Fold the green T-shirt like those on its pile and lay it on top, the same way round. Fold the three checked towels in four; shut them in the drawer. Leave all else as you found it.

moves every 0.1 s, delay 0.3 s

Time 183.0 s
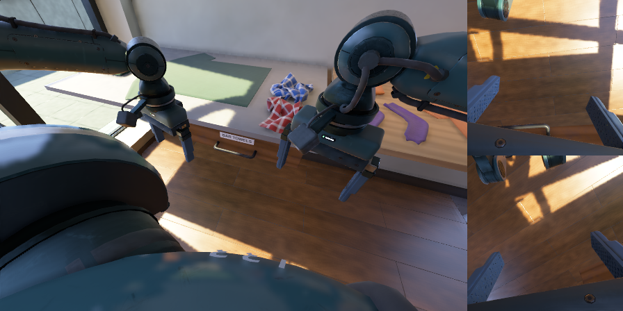C545 R533569302501600500423501563110e592523255 L459582337500600500423500564110e392512306 E538545

hold
E491498
E467493
E433486
E399479
E376474
E367473
E375474
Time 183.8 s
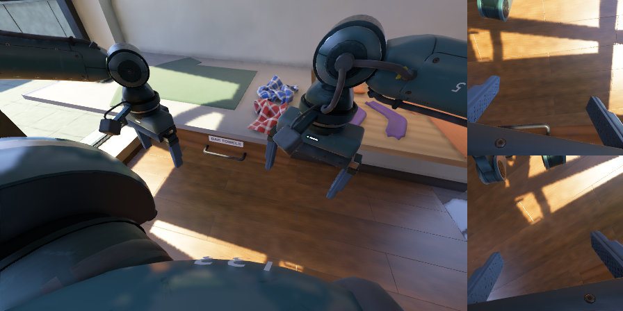C544 R524569305501600500416501555110e589523266 L447582332500600500416500555110e384512294 E532543

E399479
E434486
hold
hold
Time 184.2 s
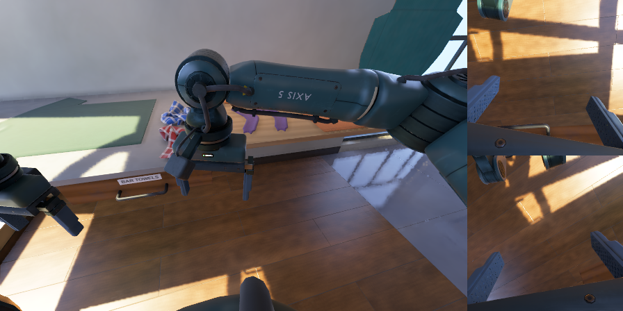C537 R478572307501600500400501499110e553526310 L399585287500600500400500499110e367515221 E498536

hold
hold
hold
hold
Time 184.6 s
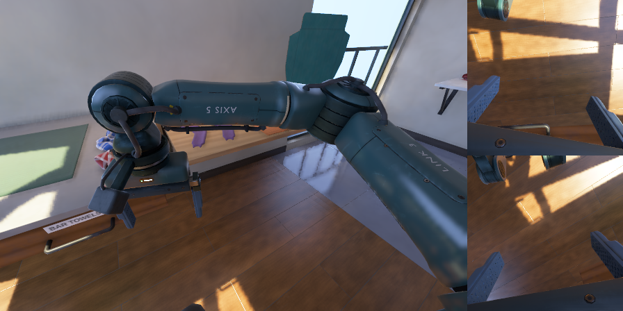C535 R465572303501600500402501482110e538527318 L390586270500600500402500483110e370516199 E489534

hold
E511499
E534498
E567495
E599492
E627490
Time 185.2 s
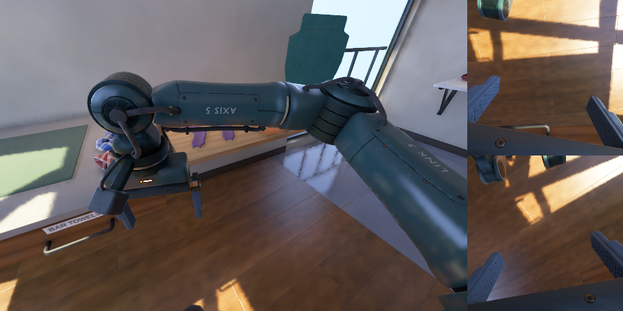C534 R468573304501600500401501486110e542527316 L392586274500600500401500486110e369516204 E491534

E646489
E655488
E653488
E639489
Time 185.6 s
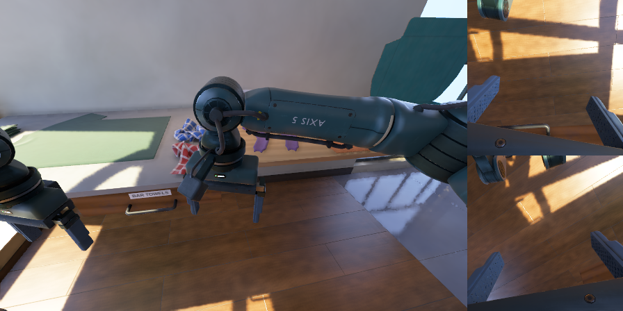C533 R499573309501600500403501525110e572528292 L417587310500600500403500526110e369516254 E513532

E616491
E585493
E550496
hold
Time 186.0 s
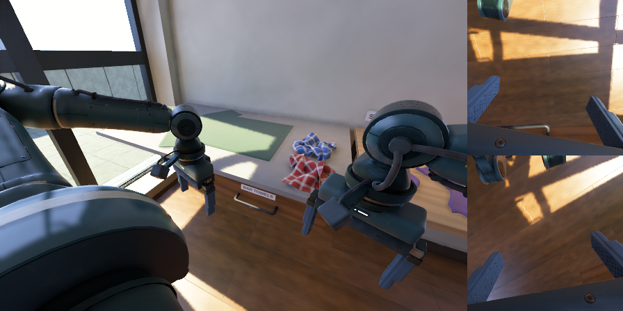C530 R550574288500600500441501581110e595529228 L487588341500600500442500581110e415518328 E553529

hold
hold
hold
hold
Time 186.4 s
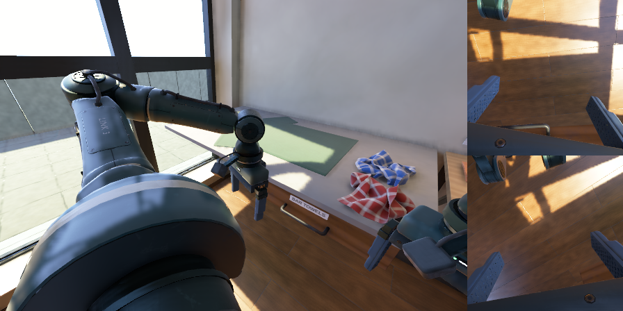C529 R559575278500600499456501590110e594529211 L507588340500600500456500590110e433518340 E563529

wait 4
R500501500e501498500 L500501500e501496501
Re501496500 Le502493502
Re501495500 Le502491503
Re501495500 Le502491503
Re501494500 Le502490503
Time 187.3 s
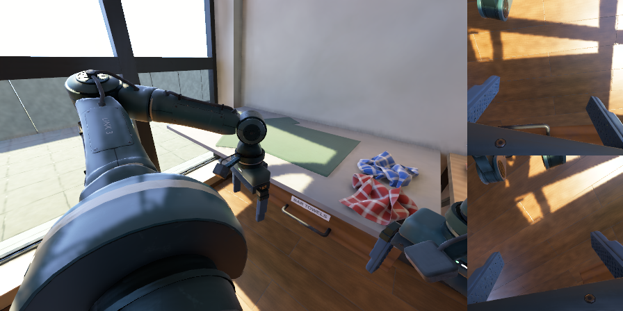C529 R559577277500600500456501590110e594530211 L507590340500600500457500590110e434518341 E563529

Re501493500 L500501500e503490504
Re502492500 Le504489505
Re502492500 Le504488505
Re501491500 Le504487505
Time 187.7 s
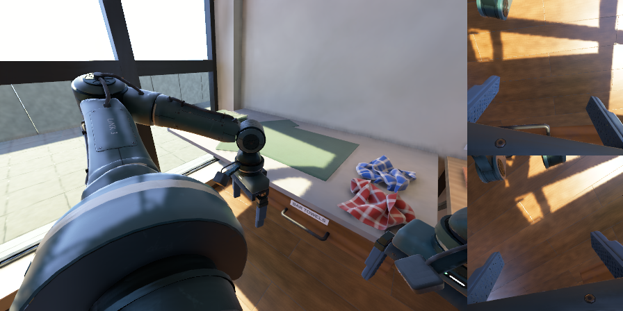C529 R559581277500600499456501590110e594533211 L507594340500600500457500590110e435520342 E563529

Re501491500 Le505487505
Re501491500 L500500501e505488506
Re501490500 Le505488507
R499501500e501489501 Le506488507
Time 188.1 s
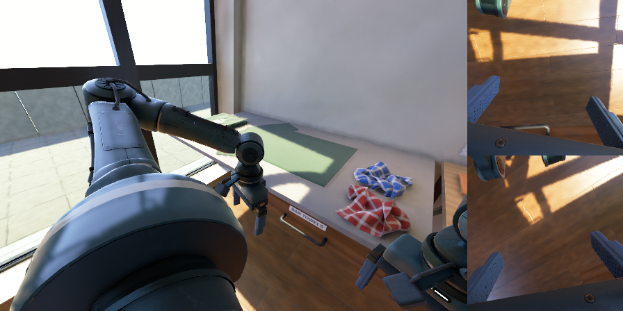C529 R559590277500600499456501590110e595537211 L507603340500600500457500590110e437522344 E563529

Re500488501 Le506488507
Re500488501 L500501500e506489507
Re500489500 Le505490506
Re500490500 Le505491506
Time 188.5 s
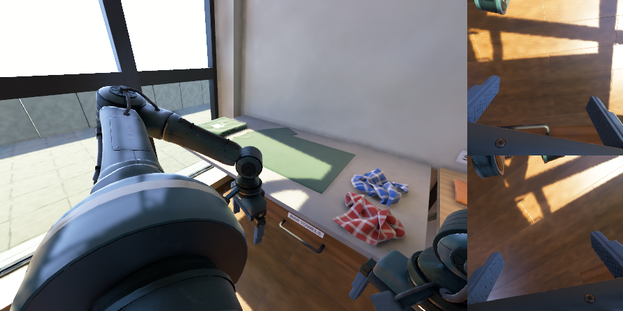C529 R559600277500600499456501590110e595542211 L507613340500600500457500590110e439527347 E563529

Re500490500 L499500500e505492505
R500499500e500489501 Le504492505
Re499489501 Le505493505
Re499489501 Le505493505
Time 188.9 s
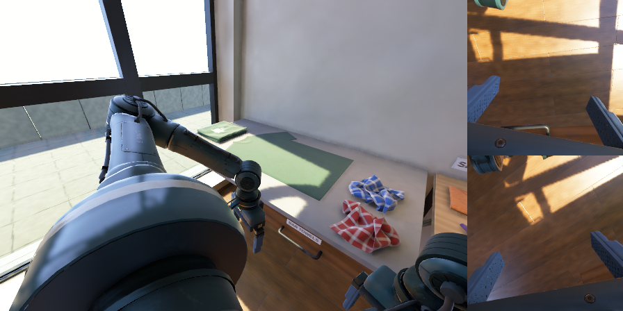C529 R559608277500600499456501590110e595547211 L507621340500600500457500590110e441532349 E563529

R499500500e499489501 Le505494504
Re499489501 Le504495503
Re499491501 L500500501e503496503
Re499492500 Le503496502
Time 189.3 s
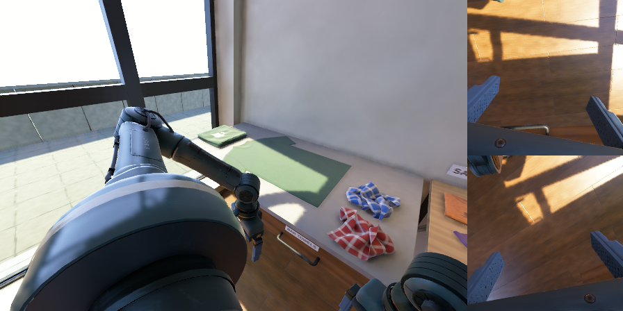C529 R559618277501600499456501590110e595552212 L507631340500600499457500590110e443539351 E563529

Re499492500 Le503496502
Re499493500 Le503496501
R500499500e499493500 L500499500e502497501
Re499494500 Le502497501
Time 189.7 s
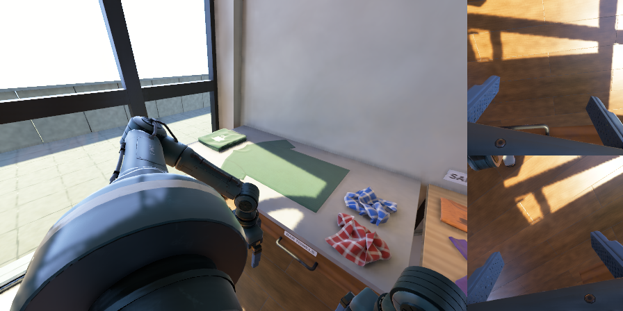C529 R559626277501600500456501590110e594556212 L507639340500600499457500590110e444545352 E563529

Re499495500 Le502498501
Re499497500 Le501498500
Re500498500 Le501499500
L500499500
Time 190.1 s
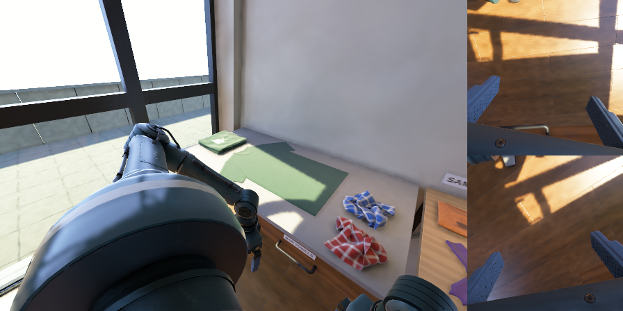C529 R559630277501600500456501590110e594558213 L507644340500600500457500590110e445548353 E563529

L499499500500500501500
hold
hold
hold
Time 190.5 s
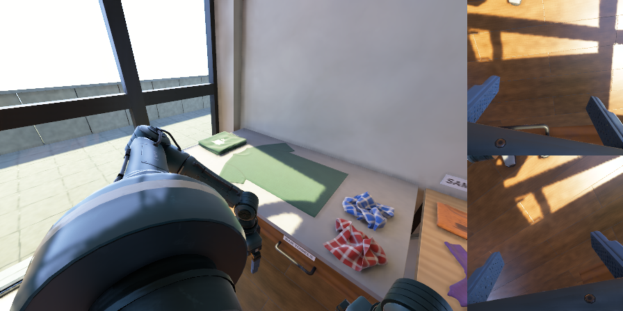C529 R559632277501600500456501590110e594559213 L507645340500600500457500590110e445549353 E563529

E490501
E466502
E433503
E399504
E372506
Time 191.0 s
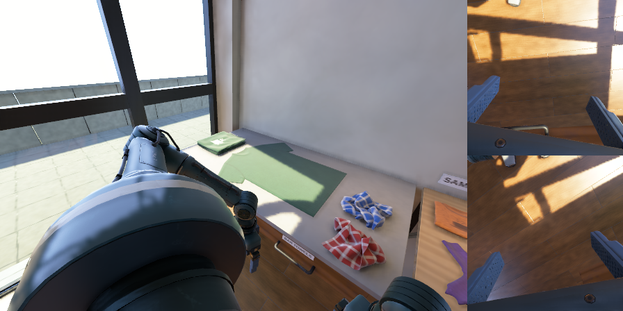C529 R558632279501600500455501589110e594558214 L505645341499600500455500589110e443549352 E562529

E356507
E353507
E364506
E388505
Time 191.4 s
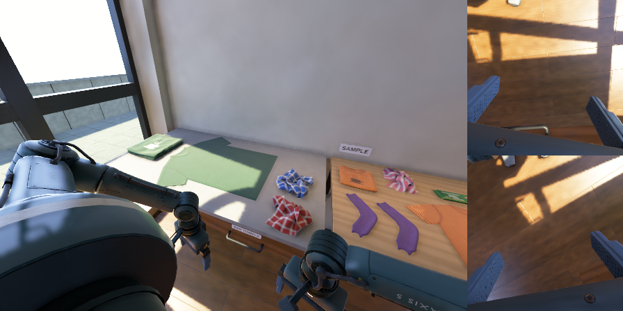C530 R532631300501600500423501563110e591558255 L458644335500600499423500564110e397549320 E538530

E421504
hold
hold
hold
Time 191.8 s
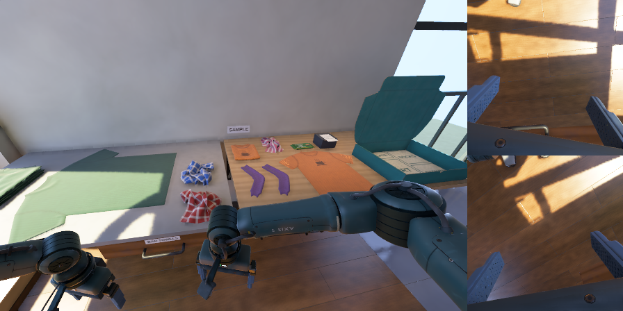C532 R485631308501600500400501509110e559557304 L405644296500600499400500509110e362548249 E504531

hold
hold
hold
hold
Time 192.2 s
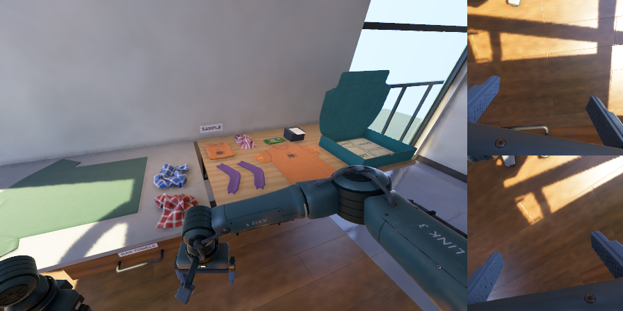C532 R480630307501600500400501502110e553557308 L400644289500600499400500503110e361548240 E500532

E500506
E500529
E500562
E500594
E500613
E500612
E500591
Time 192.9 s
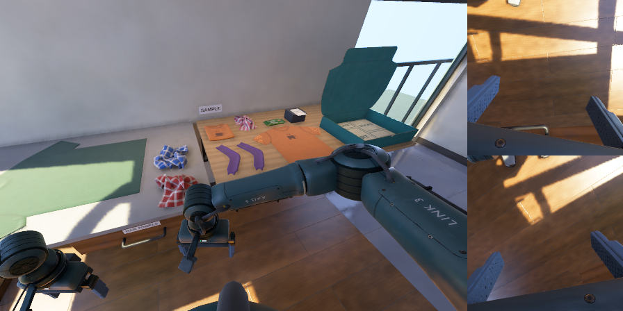C543 R480626309501600500400501502110e553553310 L400639291500600499400500502110e361544241 E500543

E500557
hold
hold
hold
